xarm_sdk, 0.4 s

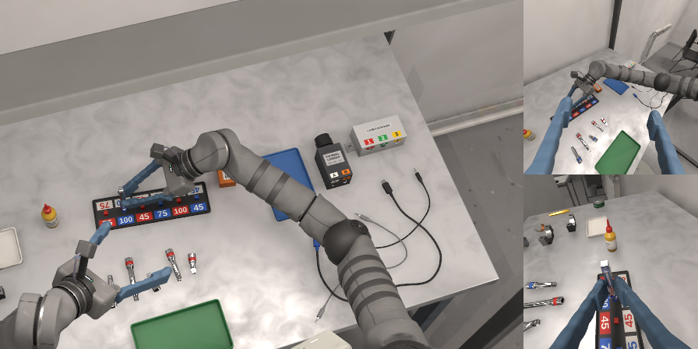R 653 102 926, 7 82 -57, 100 -8 0, 11. L 400 140 1243, 46 -70 -54, -83 -55 0, 124. Camera -167 212 2703, 39 -21 -89, -34 -94 7
right.set_servo_cartesian([653.2, 101.8, 926.2, 179.7, -55.0, 85.4])
right.set_gripper_position(73)
left.set_servo_cartesian([399.5, 139.6, 1243.0, 179.9, -57.3, -56.4])
left.set_gripper_position(850)

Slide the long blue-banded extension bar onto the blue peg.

right.set_servo_cartesian([653.5, 101.4, 923.5, 178.9, -55.2, 86.3])
right.set_gripper_position(3)
left.set_servo_cartesian([399.4, 139.5, 1243.1, 179.9, -57.4, -56.4])
